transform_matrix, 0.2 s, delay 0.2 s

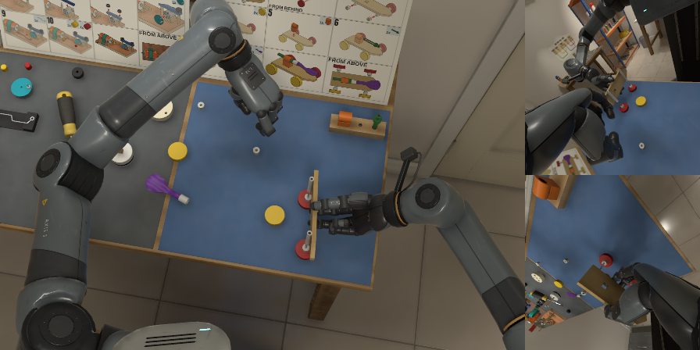R 452 -93 113, -21 98 -1, -1 -1 -100, 51, tips 16 36 123, 29 103 123, 6 103 124, -13 40 67. L 580 60 153, -4 -4 -100, 48 88 -5, 12, tips 17 -26 108, 26 -66 109, 6 -44 75, -13 -40 66. Camera 51 -93 1289, 35 9 -93, 25 -97 0
right matrix: 0.978 -0.006 -0.210 0.452 0.210 -0.010 0.978 -0.093 -0.008 -1.000 -0.008 0.113; gripper: 0.051; thumb: 0.016 0.036 0.123; index: 0.029 0.103 0.123; middle: 0.006 0.103 0.124; ring: -0.013 0.040 0.067
left matrix: -0.878 0.476 -0.036 0.580 0.478 0.878 -0.038 0.060 0.013 -0.051 -0.999 0.153; gripper: 0.012; thumb: 0.017 -0.026 0.108; index: 0.026 -0.066 0.109; middle: 0.006 -0.044 0.075; ring: -0.013 -0.040 0.066

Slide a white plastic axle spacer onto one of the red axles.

right matrix: 0.978 -0.006 -0.209 0.452 0.209 -0.010 0.978 -0.093 -0.008 -1.000 -0.009 0.081; gripper: 0.036; thumb: 0.019 0.054 0.116; index: 0.028 0.093 0.125; middle: 0.006 0.094 0.125
left gripper: 0.013; thumb: 0.018 -0.026 0.108
